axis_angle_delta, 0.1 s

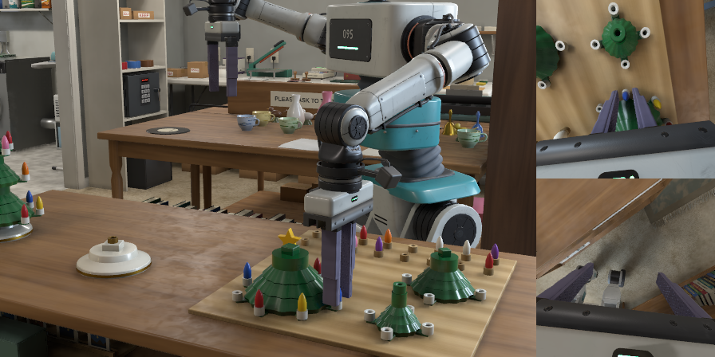R 404 -176 1032, 0 0 -100, 0 -100 0, 128. L 485 599 797, 0 0 -100, 84 54 0, 28. Base. Camera 955 1465 1203, -37 -90 -23, -92 38 0

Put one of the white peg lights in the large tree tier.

right position: 0.0 0.0 0.0
left position: 0.0 0.0 1.2; rotation: 0.08 -0.83 -0.55 0.1
base: 0.0 0.0 0.0
